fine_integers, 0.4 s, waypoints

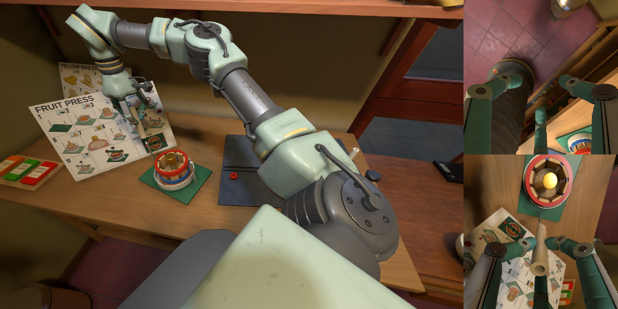R 628 -213 257, -1 0 -100, 3 100 0, 13, tips 0 -15 146, 13 8 145, -12 7 145. L 473 296 218, 0 0 -100, 98 18 0, 60, tips 0 38 147, 33 -19 147, -33 -19 146. Base. Head -49 46. Camera 80 -59 583, 45 -53 -72, -76 -65 0
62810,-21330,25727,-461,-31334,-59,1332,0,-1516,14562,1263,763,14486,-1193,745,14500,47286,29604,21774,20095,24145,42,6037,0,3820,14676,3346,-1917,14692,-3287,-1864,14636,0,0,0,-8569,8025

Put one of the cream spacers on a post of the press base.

63364,-21279,24097,-509,-31418,-36,0,0,368,13493,-845,-707,12987,926,-818,12901,47265,29573,21796,20100,24150,59,6098,0,3858,14686,3332,-1920,14698,-3299,-1881,14633,29,27,3,-8427,8025
